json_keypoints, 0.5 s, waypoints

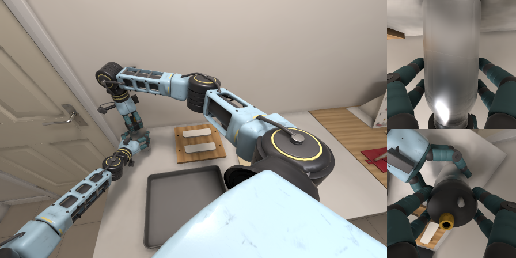R 595 -189 188, 0 -1 -100, 98 -18 0, 55, tips 19 -35 131, 19 37 131, -19 38 131, -19 -36 131. L 593 -186 97, 58 -74 -35, 78 62 0, 71, tips 19 43 131, 19 -44 131, -19 -43 131, -19 43 131. Base. Head -47 49. Camera 106 -57 643, 45 -48 -76, -73 -68 0
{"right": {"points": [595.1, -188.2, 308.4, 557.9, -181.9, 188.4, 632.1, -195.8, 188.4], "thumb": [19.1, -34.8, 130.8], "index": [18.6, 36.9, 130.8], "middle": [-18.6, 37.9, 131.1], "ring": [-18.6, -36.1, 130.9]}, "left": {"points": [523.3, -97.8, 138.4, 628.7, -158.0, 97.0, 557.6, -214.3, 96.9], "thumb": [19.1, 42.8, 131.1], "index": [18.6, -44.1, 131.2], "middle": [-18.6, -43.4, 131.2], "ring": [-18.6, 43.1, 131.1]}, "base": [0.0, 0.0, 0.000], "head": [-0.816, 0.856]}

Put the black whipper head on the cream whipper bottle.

{"right": {"points": [597.0, -190.2, 306.3, 591.5, -160.5, 186.3, 602.1, -220.0, 186.4], "thumb": [18.6, -18.8, 128.1], "index": [18.6, 10.1, 124.8], "middle": [-18.6, 12.1, 126.1], "ring": [-18.6, -10.5, 124.9]}, "left": {"points": [523.7, -97.9, 136.6, 623.3, -162.5, 94.8, 563.8, -209.7, 94.9], "thumb": [18.5, 27.3, 130.2], "index": [17.6, -19.0, 128.2], "middle": [-19.6, -18.4, 128.2], "ring": [-19.6, 17.2, 128.1]}, "base": [0.1, 0.1, 0.000]}
